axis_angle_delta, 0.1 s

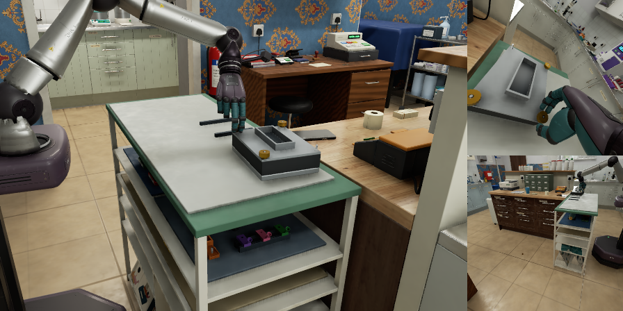R 594 -71 944, 1 1 -100, -26 -96 -1, 28, tips 14 26 124, 24 69 125, 6 69 125, -10 42 57, -22 41 52. Base. Camera 236 -1030 1294, 32 86 -40, 94 -34 2

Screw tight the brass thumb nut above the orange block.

position: -0.1 0.1 0.1; rotation: -0.02 0.00 1.00 31.5; gripper: 3.2; thumb: 0.0 -0.2 0.0; index: 0.0 0.2 0.0; middle: 0.0 0.2 0.0; ring: 0.0 -0.2 0.5; little: 0.1 -0.2 0.5
base: 0.0 0.0 0.0
